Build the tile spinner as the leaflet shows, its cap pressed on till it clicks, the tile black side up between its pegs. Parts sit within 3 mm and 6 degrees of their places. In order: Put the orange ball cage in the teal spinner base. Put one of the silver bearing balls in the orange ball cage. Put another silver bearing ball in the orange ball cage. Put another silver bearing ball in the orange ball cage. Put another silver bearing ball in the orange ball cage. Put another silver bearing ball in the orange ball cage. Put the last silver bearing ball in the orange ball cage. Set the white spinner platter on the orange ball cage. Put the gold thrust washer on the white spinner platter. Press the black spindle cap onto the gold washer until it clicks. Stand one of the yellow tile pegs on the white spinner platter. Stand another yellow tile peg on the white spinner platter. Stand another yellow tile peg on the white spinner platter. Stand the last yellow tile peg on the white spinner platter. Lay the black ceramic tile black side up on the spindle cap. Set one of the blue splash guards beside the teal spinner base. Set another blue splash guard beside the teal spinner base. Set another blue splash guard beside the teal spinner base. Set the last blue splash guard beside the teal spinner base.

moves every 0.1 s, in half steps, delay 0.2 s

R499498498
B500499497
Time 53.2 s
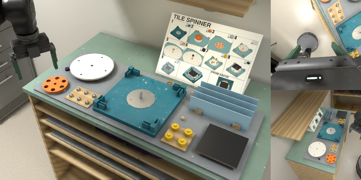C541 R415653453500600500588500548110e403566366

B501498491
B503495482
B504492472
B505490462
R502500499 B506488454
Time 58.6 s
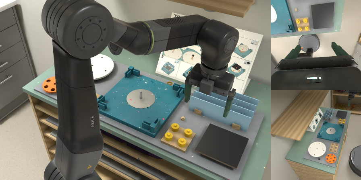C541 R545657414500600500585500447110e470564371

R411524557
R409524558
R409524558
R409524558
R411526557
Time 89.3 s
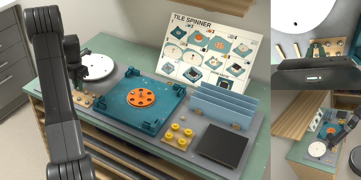C541 R432716509500600499585500448017e436599437

R563434489
R587464486
R602486484
R605494485502500499500
R604498483
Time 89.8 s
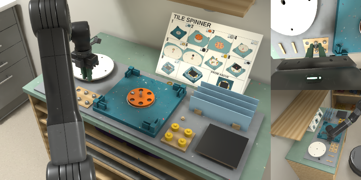C541 R450703507499600499585500448017e446591431

R604498483
R604500483
R605498485
R605498485
R604498483502502499500
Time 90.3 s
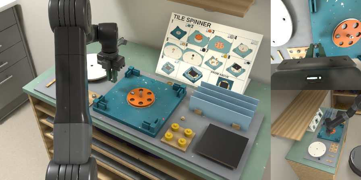C541 R478703503500600500585500448017e459589430

R604504483
R595512484
R566532489
R531548493
R508544498
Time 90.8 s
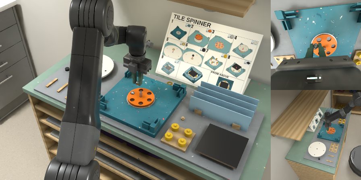C541 R502706500500600500585500447017e472592432

R501526497
R499510498
hold
R499498498
hold
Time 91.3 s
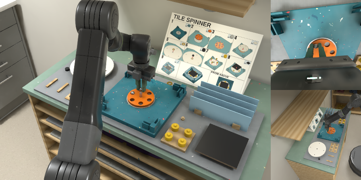C541 R503713500500600500585500447017e473595435

R499498498501500502514
hold
R501498497
hold
hold
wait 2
